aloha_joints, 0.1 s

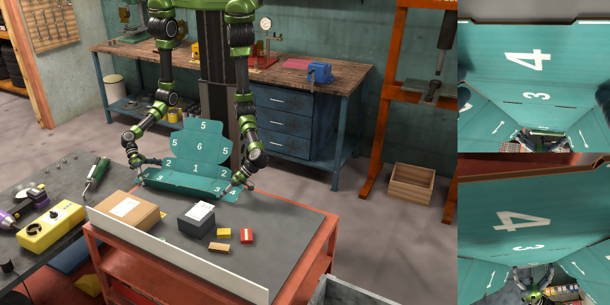R joints 8 0 76 60 -56 156, 484 -100 842, -12 74 -67, -99 -13 3, 126, tips 0 -98 130, 12 98 131, -12 100 130. L joints 35 4 78 52 -75 145, 459 305 852, -9 -62 -78, 100 -8 -5, 118, tips 0 67 146, 12 -68 146, -12 -67 147. Torso joints 743. Base. Camera 1796 1015 1968, -76 -39 -52, -44 90 -4
[0.610, 0.077, 1.353, 0.906, -1.317, 2.533, 0.94, 0.000, 0.067, 0.146, 0.012, -0.068, 0.146, -0.012, -0.067, 0.147, 0.146, 0.007, 1.323, 1.054, -0.976, 2.731, 1.00, 0.000, -0.098, 0.130, 0.012, 0.098, 0.131, -0.012, 0.100, 0.130, 0.743, 0.000, 0.000, 0.000]

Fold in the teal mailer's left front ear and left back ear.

[0.604, 0.083, 1.326, 0.902, -1.303, 2.523, 0.94, 0.000, 0.068, 0.146, 0.012, -0.067, 0.146, -0.012, -0.067, 0.147, 0.146, 0.007, 1.337, 1.051, -0.980, 2.738, 1.00, 0.000, -0.099, 0.129, 0.012, 0.096, 0.132, -0.012, 0.099, 0.130, 0.743, 0.000, 0.000, 0.000]
